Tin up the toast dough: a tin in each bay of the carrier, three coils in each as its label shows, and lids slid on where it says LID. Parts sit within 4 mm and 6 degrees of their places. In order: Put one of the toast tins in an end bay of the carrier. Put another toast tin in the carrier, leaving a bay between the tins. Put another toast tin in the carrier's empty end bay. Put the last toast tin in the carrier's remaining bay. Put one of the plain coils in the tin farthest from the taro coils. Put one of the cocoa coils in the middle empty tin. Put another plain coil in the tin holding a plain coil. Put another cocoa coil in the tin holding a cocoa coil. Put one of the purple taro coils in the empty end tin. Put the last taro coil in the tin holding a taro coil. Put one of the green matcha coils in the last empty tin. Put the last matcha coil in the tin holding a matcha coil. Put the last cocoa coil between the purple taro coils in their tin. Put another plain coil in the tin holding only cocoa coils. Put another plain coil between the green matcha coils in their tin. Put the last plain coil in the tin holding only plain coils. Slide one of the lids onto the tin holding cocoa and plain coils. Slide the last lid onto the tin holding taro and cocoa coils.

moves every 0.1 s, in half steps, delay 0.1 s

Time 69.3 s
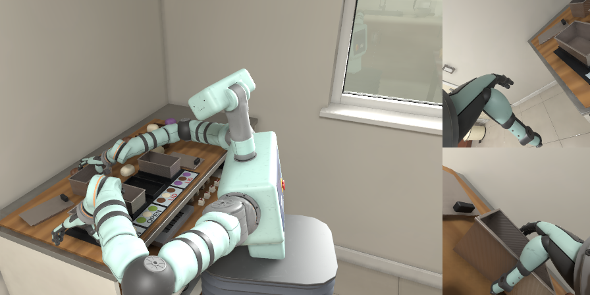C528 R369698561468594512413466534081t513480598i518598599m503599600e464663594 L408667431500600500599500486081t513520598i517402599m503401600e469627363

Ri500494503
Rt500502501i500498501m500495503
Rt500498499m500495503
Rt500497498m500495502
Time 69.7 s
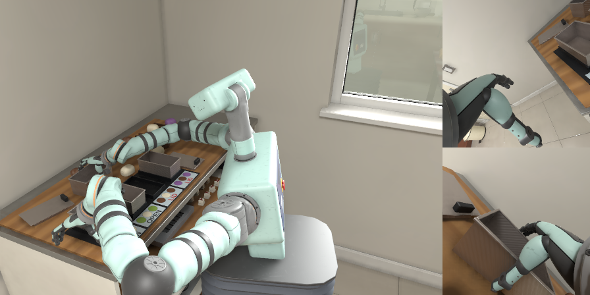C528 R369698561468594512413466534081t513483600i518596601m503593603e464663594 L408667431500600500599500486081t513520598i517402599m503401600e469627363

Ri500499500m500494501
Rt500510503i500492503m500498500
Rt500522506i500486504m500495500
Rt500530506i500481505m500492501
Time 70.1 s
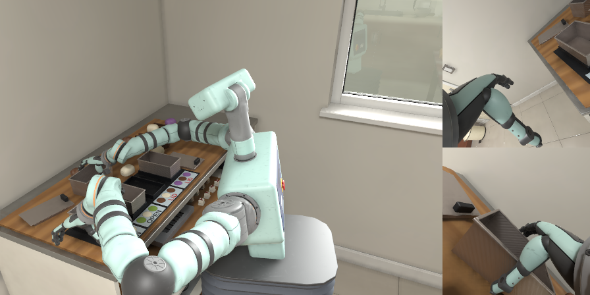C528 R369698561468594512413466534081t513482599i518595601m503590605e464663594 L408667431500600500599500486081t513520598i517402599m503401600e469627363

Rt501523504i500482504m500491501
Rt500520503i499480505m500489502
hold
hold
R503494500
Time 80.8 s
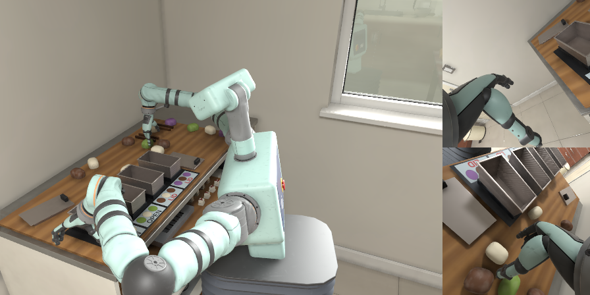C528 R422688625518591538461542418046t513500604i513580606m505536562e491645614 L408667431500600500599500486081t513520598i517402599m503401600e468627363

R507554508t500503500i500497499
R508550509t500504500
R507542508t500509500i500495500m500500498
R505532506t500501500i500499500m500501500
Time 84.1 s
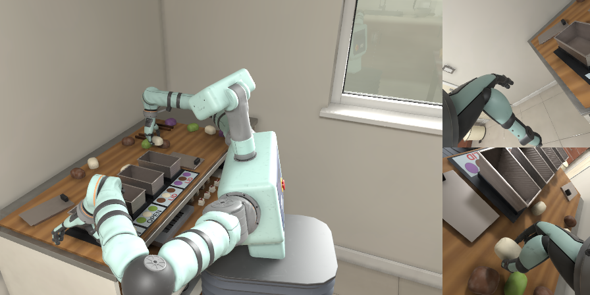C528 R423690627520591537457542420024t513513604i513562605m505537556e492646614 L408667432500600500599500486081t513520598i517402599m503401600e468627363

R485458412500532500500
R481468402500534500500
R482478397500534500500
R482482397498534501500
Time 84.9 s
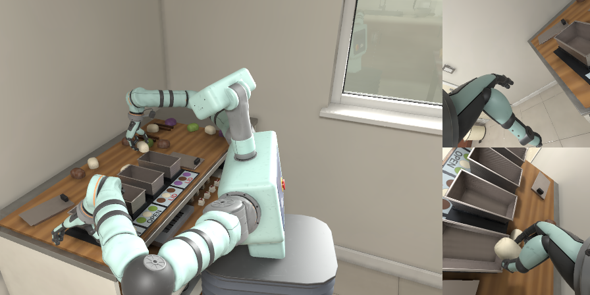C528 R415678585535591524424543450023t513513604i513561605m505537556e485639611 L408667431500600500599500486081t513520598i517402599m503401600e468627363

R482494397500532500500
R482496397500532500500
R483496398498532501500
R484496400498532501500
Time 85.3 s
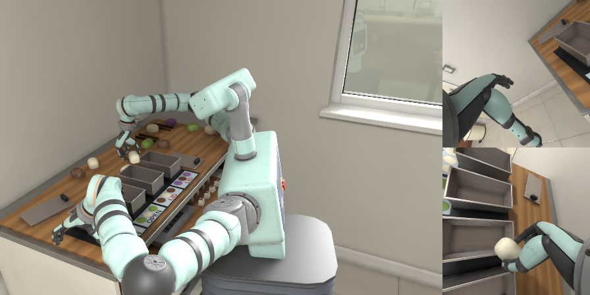C528 R411677562540590515415543470023t513513604i513561605m505537556e474637604 L408667431500600500599500486081t513520598i517402599m503401600e468627363

R484498400498532501500
R483498398498532501500
R483498398498532501500
R484498400500532500500
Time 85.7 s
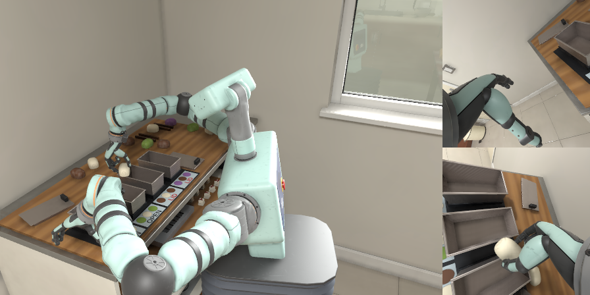C528 R406678539542591504410543492023t513513604i513561605m505537556e462634592 L408667431500600500599500486081t513520598i517402599m503401600e469627363

R484500400500532500500
R484500400498532501500
R484500400498532501500
R485502404498530501500
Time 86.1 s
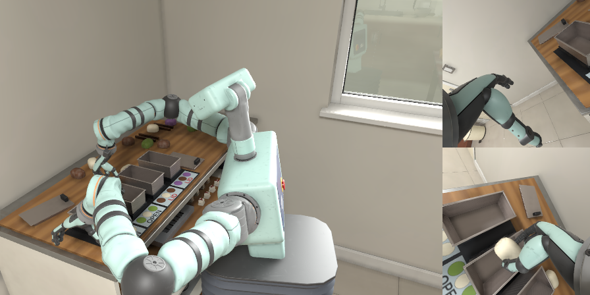C528 R402678516543590494411543514023t513513604i513561605m505537556e451630575 L408667431500600500599500486081t513520598i517402599m503401600e469627363

R486504414500528503500
R491506431500524503500
R495510454498518501500
R497508476498512501500
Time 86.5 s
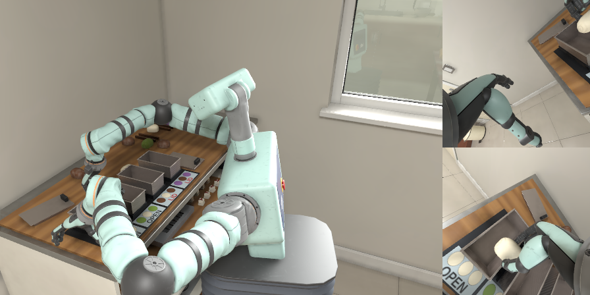C528 R399680497540591486416542533023t513513604i513561605m505537556e446628557 L408667431500600500599500486081t513520598i517402599m503401600e469627363

R501502492
hold
hold
hold
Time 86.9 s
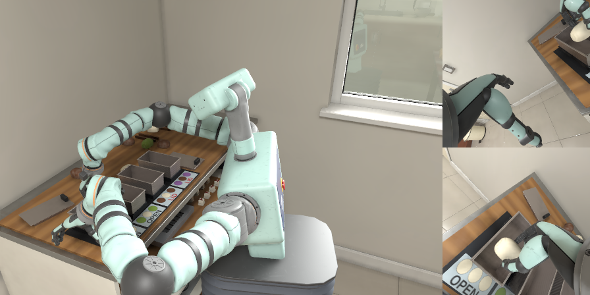C528 R398682493539591483417542537023t513513604i513561605m505537556e445628553 L408667431500600500599500486081t513520598i517402599m503401600e468627363

hold
R503496503
R504496505
R505496506
R504496505
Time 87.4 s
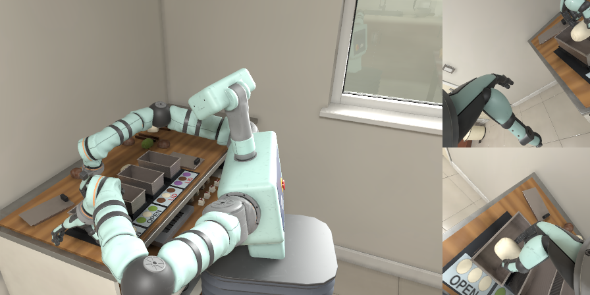C528 R398681493539591483417542537023t513513604i513561605m505537556e445628553 L408667431500600500599500486081t513520598i517402599m503401600e469627363

hold
hold
R503512500
R506528500498498501500
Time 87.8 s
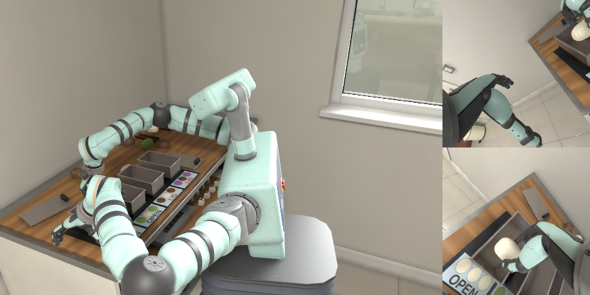C528 R398681493539591483417542537023t513513604i513561605m505537556e445628554 L408667431500600500599500486081t513520598i517402599m503401600e469627363

R508544501
R510552499
R513552497
R513544497
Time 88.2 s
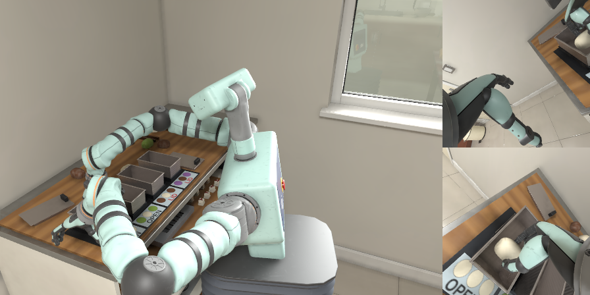C528 R399691493539591483417542536023t513513604i513561605m505537556e444634554 L408667431500600500599500486081t513520598i517402599m503401600e469627363

R511532498
R511522498
R511514498
R513510497
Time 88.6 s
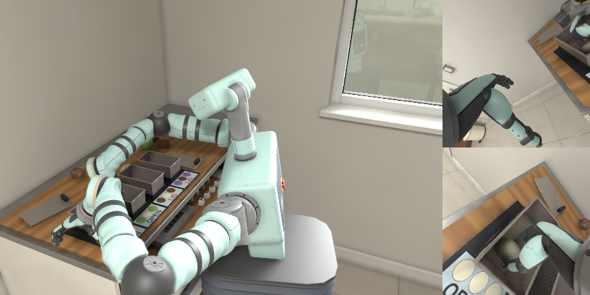C528 R401700492538591483417542536023t513513604i513561605m505537556e444638555 L408667431500600500599500486081t513520598i517402599m503401600e469627363

R510506499
hold
R501496502
hold
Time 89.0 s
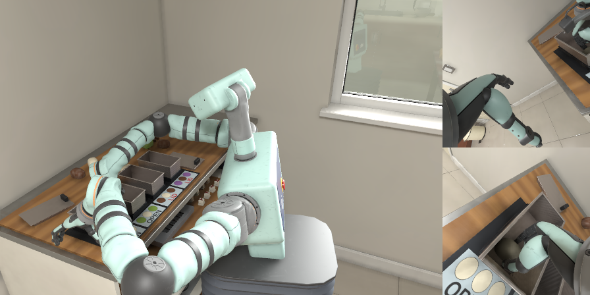C528 R403702491538591483417542536023t513513604i513561605m505537556e443639555 L408667431500600500599500486081t513520598i517402599m503401600e469627363

Rt499504500i500496500
Rt500501500i500499500
R504494502t500499500i500501500
R504486502i500501500
R501476502t500499500
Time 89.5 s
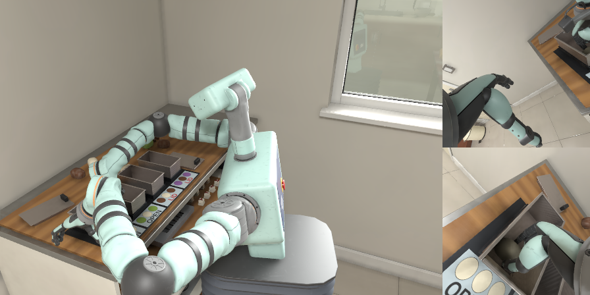C528 R403701491538591483417542536024t512513604i512563605m505537556e444639555 L408667431500600500599500486081t513520598i517402599m503401600e469627363

R497468503
R492462507t500501500i500502500m500500502
R485452510m500500504
R479442513500502500500m500500505
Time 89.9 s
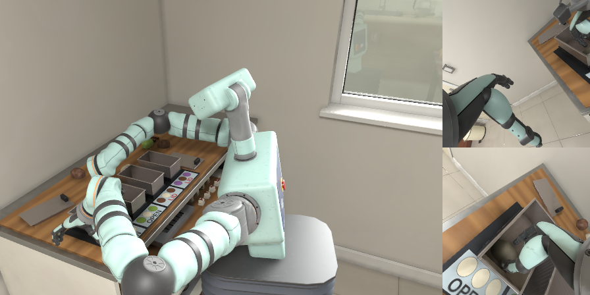C528 R402695492538591483417542536025t512512604i512563605m505537556e444635555 L408667431500600500599500486081t513520598i517402599m503401600e469627363

R488444513501504502500i500501500m500500504
R498452515501508504500m500500503
R508462533504512507500
R516472558505516512500
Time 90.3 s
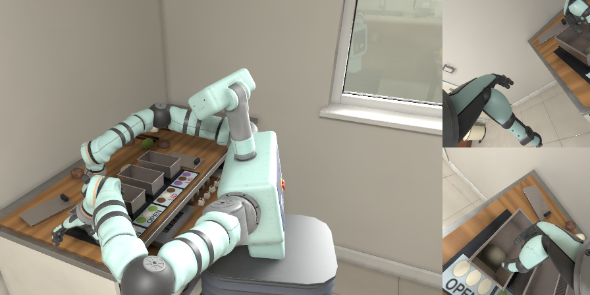C528 R398684494537591482418541539025t512513604i512565605m505536561e445629555 L408667431500600500599500486081t513520598i517402599m503401600e469627363

R521482582506522513500e523482570
R524488598508524512500
R525492605509524513500
R525494605510526512500
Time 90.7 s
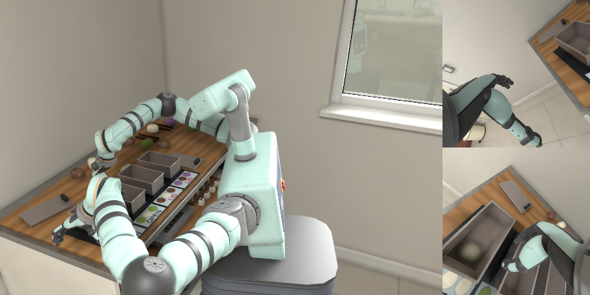C528 R402681511525595482421531553025t512513604i512565605m505536562e451624569 L408668431500600500599500486081t513520598i517402599m503401600e468627363

R525496605510526512500
R525496605513526512500
R527498607512526511500
R527498607512524511500
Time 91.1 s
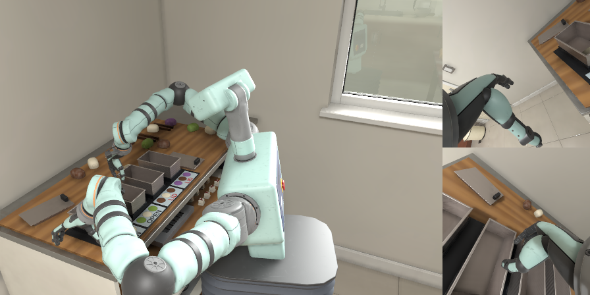C528 R406680534511598485431518570025t512513604i512565605m505536562e461619584 L408667431500600500599500486081t513520598i517402599m503401600e469627363

R525498605515524511500
R524498604515526508500
R524498604515526508500
R524498604515526508500
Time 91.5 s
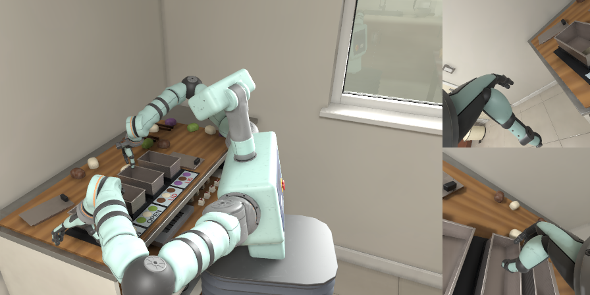C528 R411680557501600493444506583025t512513604i512565605m505536562e472618596 L408667431500600500599500486081t513520598i517402599m503401600e469627363

R525498605515526508500
R524498604517524507500
R524500604517524507500
R524500604517526507500
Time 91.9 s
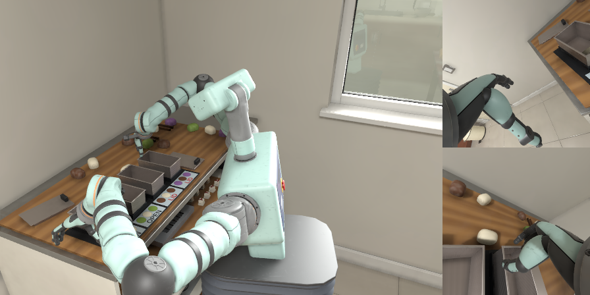C528 R416680580495600505461494592025t512513604i512565605m505536562e483619604 L408667431500600500599500486081t513520598i517402599m503401600e469627363

R523498602518526506500
R524498601520524504500
R523498602518524503500
R523498602517526504500
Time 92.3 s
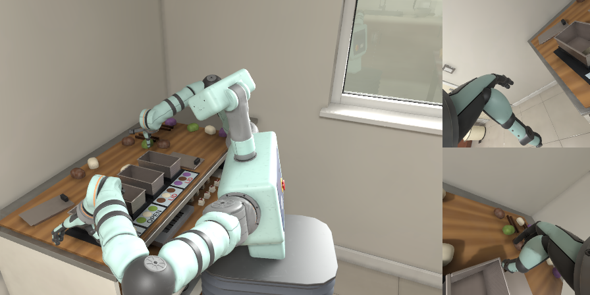C528 R421680604493598518480480596025t512513604i512565605m505536562e492621609 L408667431500600500599500486081t513520598i517402599m503401600e468627363

R521500601518526503500
R521504598518524503500
R522512595518524503500
R518520585518524500500
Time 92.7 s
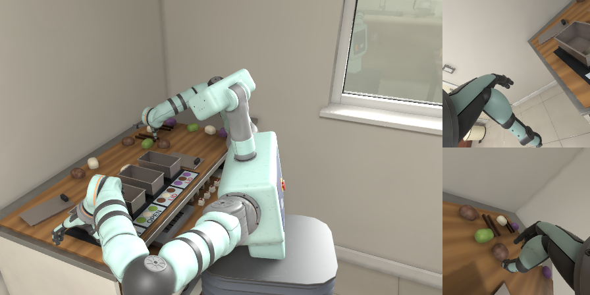C528 R425681627495595532499468595025t512513604i512565605m505536562e496624612 L408667431500600500599500486081t513520598i517402599m503401600e468627363

R511528559514518498500
R508530533510512499500
R505518515
hold
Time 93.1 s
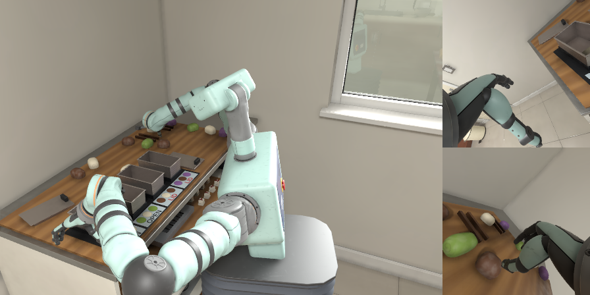C528 R428687641501591542512459590025t512513604i512565605m505536562e494628612 L408667431500600500599500486081t513520598i517402599m503401600e468627363

hold
hold
hold
hold
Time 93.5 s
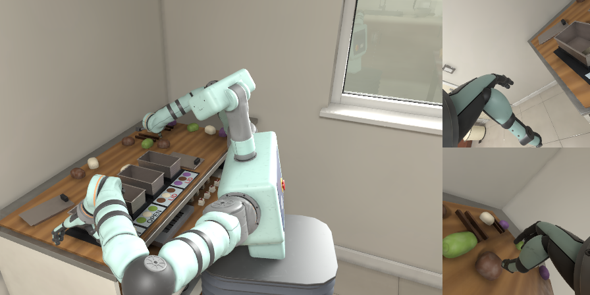C528 R428688642501591542512458590025t512513604i512565605m505536562e493628612 L408667431500600500599500486081t513520598i517402599m503401600e468627363

R500498497
R499496496
hold
hold
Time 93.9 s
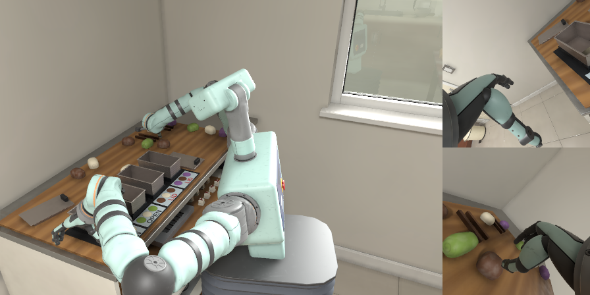C528 R428688641501591542512458590025t512513604i512565605m505536562e493628612 L408667431500600500599500486081t513520598i517402599m503401600e468627363

hold
R502488496t500494500i500506500
R503480495t500491500i500509500
R502484496
R502494499
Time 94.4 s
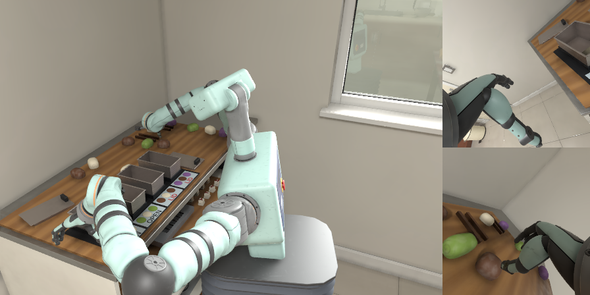C528 R428686641501591542512458590032t512509604i512570605m505536562e493628612 L408667431500600500599500486081t513520598i517402599m503401600e468627363

R503510503501502502500
R505526509
R505540509501502502500
R504550507
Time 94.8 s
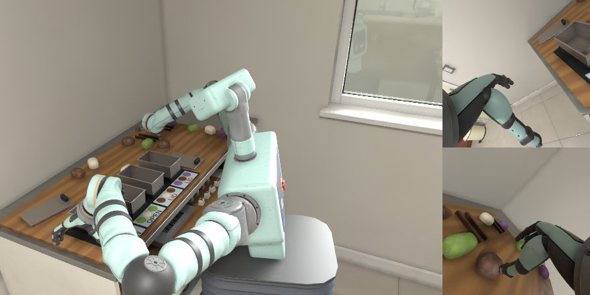C528 R428689642501590543513458590038t512505604i512574605m505536562e493629612 L408667431500600500599500486081t513520598i517402599m503401600e468627363

R502550509e478518496
R502544509e479512494
R502532506
R504522505
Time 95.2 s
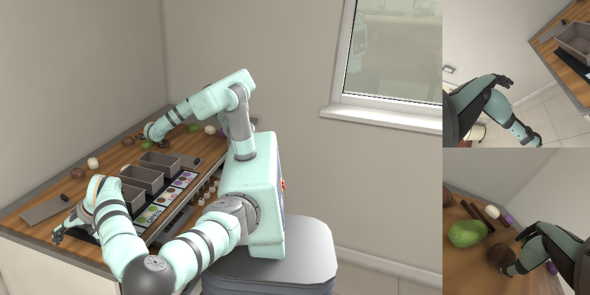C528 R428700644501590543514457589038t512505604i512574605m505536562e489632611 L408667431500600500599500486081t513520598i517402599m503401600e468627363

R503512503
hold
hold
Rt500504500i500497500
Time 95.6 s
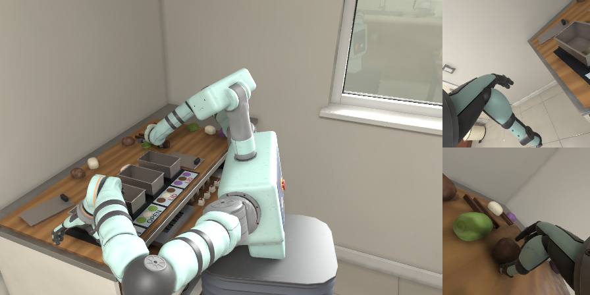C528 R429704645501590543514458589038t512505604i512574605m505536562e488634611 L408667431500600500599500486081t513520598i517402599m503401600e468627363

Rt500506500i500495500
Ri500495500
Rt500505500i500495500
R503496497t500504500i500495500
Rt500504500i500495500
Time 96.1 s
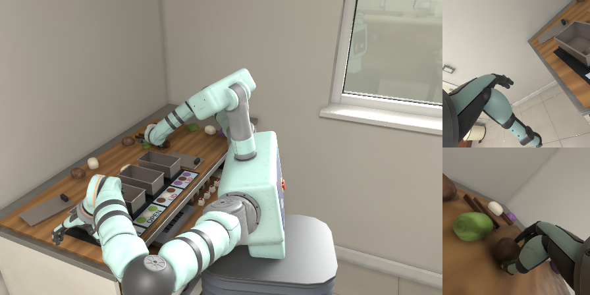C528 R428704645501590543514457589029t512511604i512568605m505536562e488634611 L408667431500600500599500486081t513520598i517402599m503401600e468627363

Rt500504500i500495500
Rt501500500i500499500
Rt501504500i501495500m500500499
Rt501505500m500500497
Rt500506499i501494499
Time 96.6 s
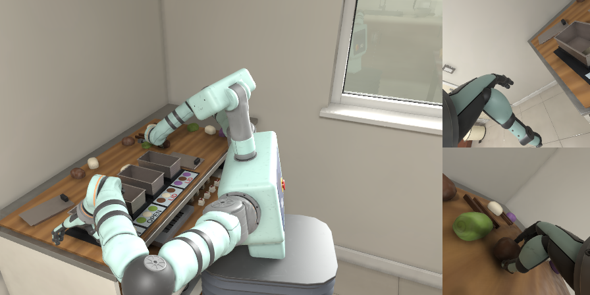C528 R429704645501590543514457589026t513512604i513565605m505537562e488634611 L408667431500600500599500486081t513520598i517402599m503401600e468627363

Rt500507499i500494499m500500497
Rm500500497
hold
Rm500500498
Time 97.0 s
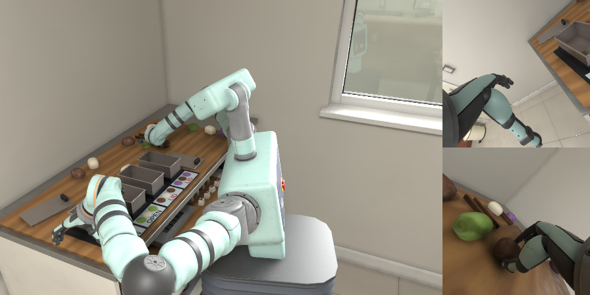C528 R429704645501590543514457589024t513514604i512563605m505537558e488634611 L408667431500600500599500486081t513520598i517402599m503401600e468627363

hold
R502490499
R502482499
R502472499
R502460499500498500500
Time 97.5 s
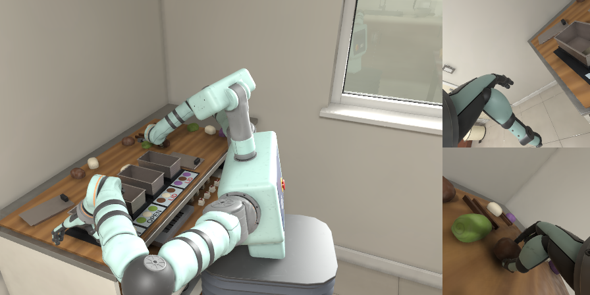C528 R428702645501590543514457589023t512514604i512563605m505537556e488633611 L408667431500600500599500486081t513520598i517402599m503401600e468627363

R504444499500494500500
R503430495500490500500
R500430476500482500500
R498436454500472500500
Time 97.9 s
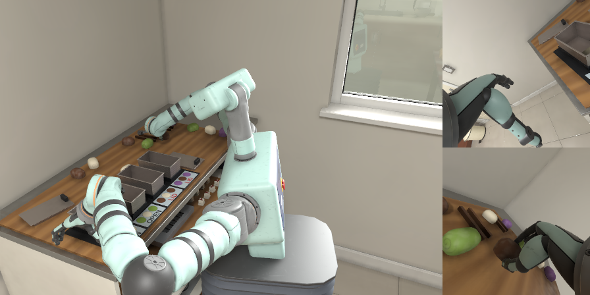C528 R428691644499590543510458590023t512514604i512563605m505537556e494629613 L408667431500600500599500486081t513520598i517402599m503401600e469627363

R495448436500468500500
R491462423500466500500
R489474414500464500500
R489482411500464500500
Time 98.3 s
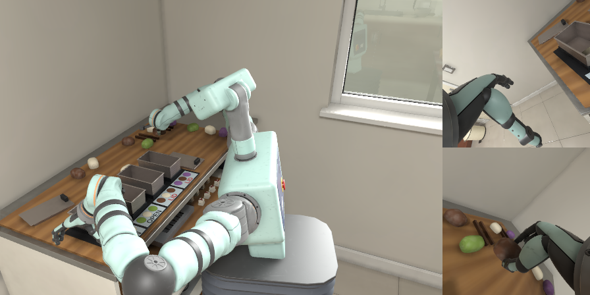C528 R427680631489590541489458590023t513514604i512563605m505537556e502626614 L408667431500600500599500486081t513520598i517402599m503401600e468627363

R491486410500464500500
R491490407499464498500
R490492406497464500500e482490492
R488496404498464501500e475490490
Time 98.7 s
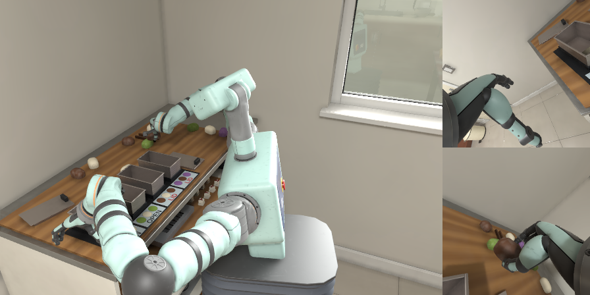C528 R424677611479590537464457583023t513514604i512563605m505537556e502625614 L408667431500600500599500486081t513520598i517402599m503401600e468627363

R488498404500464500500e471494491
R488498404499464498500e465498488
R490498406499464498500e465496488
R490500406498464501500i501494500e463494485
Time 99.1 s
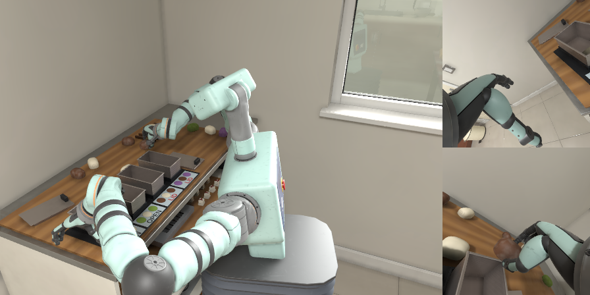C528 R420677590470590530443458570023t513514604i512563605m505537556e497623612 L408667431500600500599500486081t513520598i517402599m503401600e468627363

R490502406498464501500
R489502409500464500500
R489502417500466500500
R492506427497470500500
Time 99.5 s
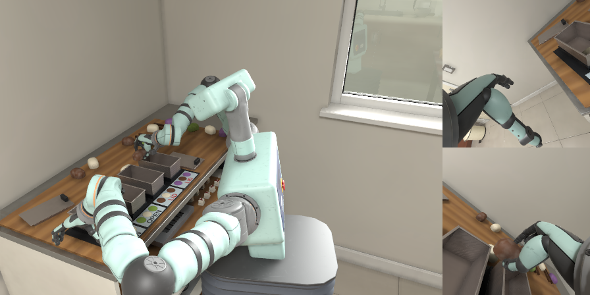C528 R417678569462590521426457552022t512514604i513562606m505537556e488622608 L408667431500600500599500486081t513520598i517402599m503401600e468628363

R495510446497476500500
R498512467500484500500
R500506484500492500500
hold
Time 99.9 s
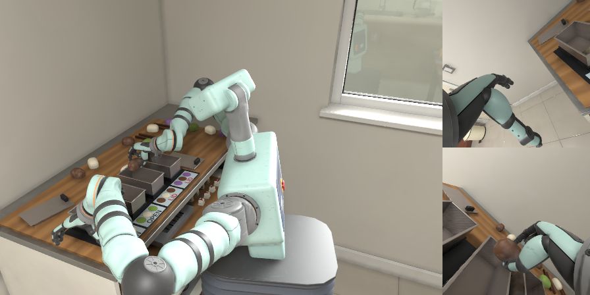C528 R416680557460590513418458538022t512514604i513562606m505537556e482623605 L408667431500600500599500486081t513520598i517402599m503401600e468627363

R503498500
hold
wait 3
R504496502
hold
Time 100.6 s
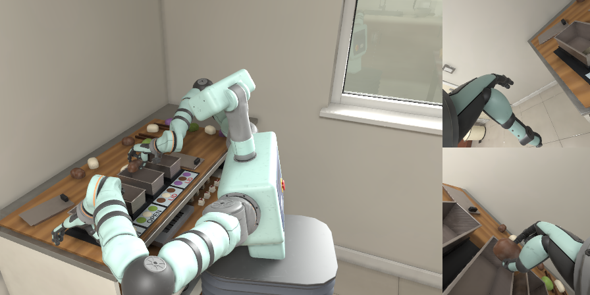C528 R416681556460591513417458537022t512514604i513562606m505537556e482624605 L408667431500600500599500486081t513520598i517402599m503401600e468627363

hold
hold
R500512500498498501500
R498530501
R497544503e479520494
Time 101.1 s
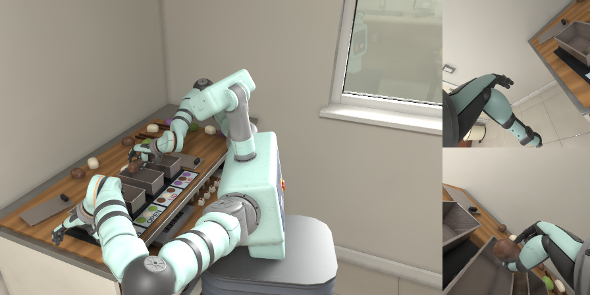C528 R416682556459591512417458537022t512514604i513562606m505537556e482625606 L408667431500600500599500486081t513520598i517402599m503401600e468627363

R494554505e476524494
R493554504e476528494
R494548502 Le498498501
R493534504
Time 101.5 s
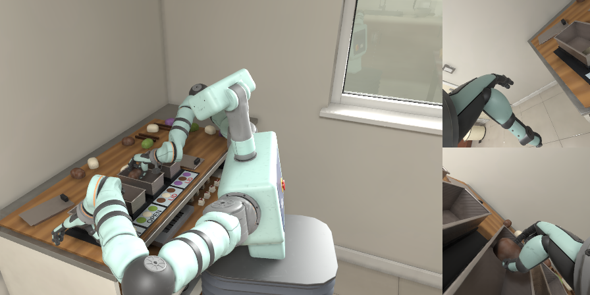C528 R414694557459590512417458537022t512514604i513562606m505537556e477630605 L408667431500600500599500486081t513520598i517402599m503401600e468628363

R494522505
R494516505
R493510504
R497506503
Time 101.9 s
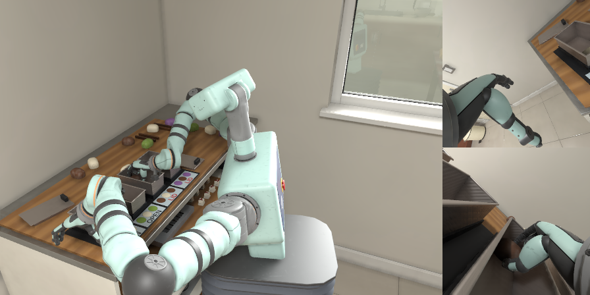C528 R412700558459590512417458537022t512514604i513562606m505537556e475633604 L408667431500600500599500486081t513520598i517402599m503401600e469627363

hold
hold
R503496500t500505500i500497499
R502494499t500501500i500499500
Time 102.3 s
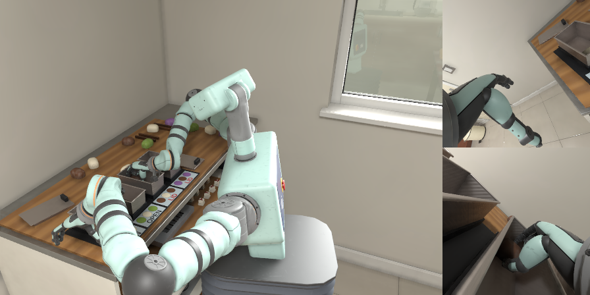C528 R411701558459590512417458537022t512514604i513562606m505537556e475634604 L408667431500600500599500486081t513520598i517402599m503401600e469627363

R502486499t500499500i500501500
R503478500t500498500i500501500
R506472500t500498500i500502500
R510466496i500504500m500500501
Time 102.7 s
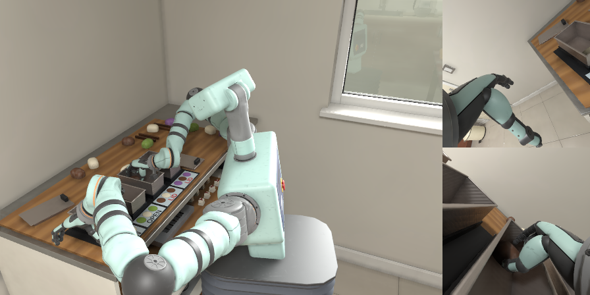C528 R411698558459591512417458537024t512513604i513563606m505537556e475633604 L408667431500600500599500486081t513520598i517402599m503401600e469627363

R518456493t501500500i500503500m500500503
R521446490t500501500m500500504
R519428491m500500504
R512414495t500501500m500500503e528454499
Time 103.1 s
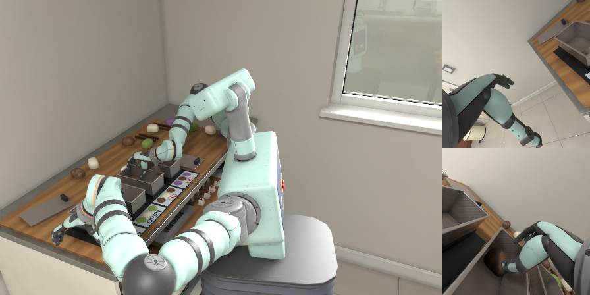C528 R414688556459590512417458537026t513513604i513566606m505536559e479629605 L408667431500600500599500486081t513520598i517402599m503401600e469627363

R502410499i500499500m500500502
R493418504
R484440509
R478462511
